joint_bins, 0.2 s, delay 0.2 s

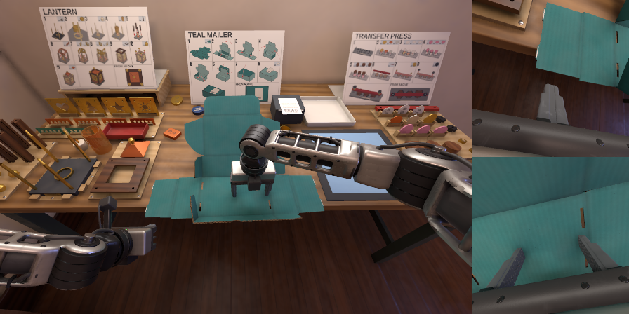R joints 64 16 -88 83 65 -82 63, 432 -24 835, 1 0 -100, 11 -99 0, 87. L joints 63 69 -125 135 -7 -59 109, 306 242 827, 58 -7 -82, 3 -99 10, 0. Torso joints 465. Base. Head 3 48. Camera 117 4 1337, 67 4 -74, 5 -100 0

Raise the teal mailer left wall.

128 128 128 128 128 128 128 203 125 125 129 122 125 127 130 0 128 128 128 128 128 128
